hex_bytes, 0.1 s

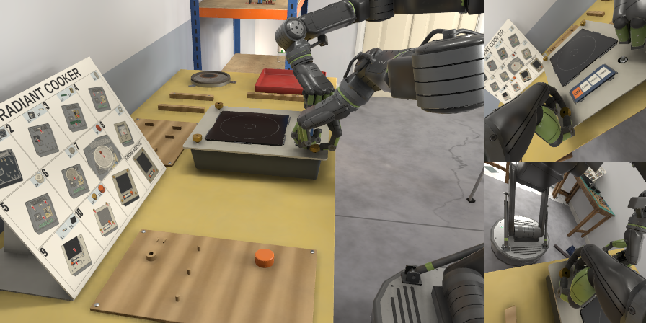R 196 439 1069, 0 100 0, 59 0 -81, 7, tips 17 31 106, 18 62 108, 7 43 67, -10 40 59, -21 40 53. L 157 439 863, 0 100 -1, 97 0 -23, 8, tips 18 -30 106, 18 -62 108, 7 -44 67, -10 -41 60, -21 -41 54. Base. Camera 506, 0 47 88, 100 0 0

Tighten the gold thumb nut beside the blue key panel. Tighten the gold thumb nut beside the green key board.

7FC7FA8017FB8009B7FFF8008008008008008008008008008008008008008008007FE7FA8028017FC9D3FFF8017F38008008008008008007E88008008007F17F77EC800800800
